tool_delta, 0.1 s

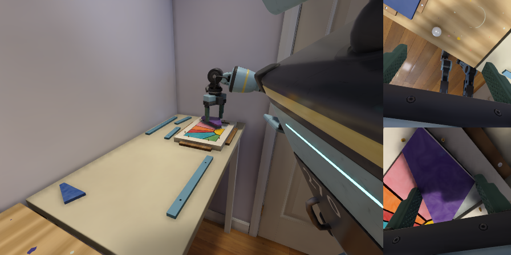R 114 284 837, 0 100 0, 84 0 54, 78. L -218 64 5, 0 100 0, 9 0 100, 110. Base. Camera 336, 0 37 93, 100 1 0

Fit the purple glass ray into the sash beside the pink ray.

R500500504500500500494 L500500500 B500500500
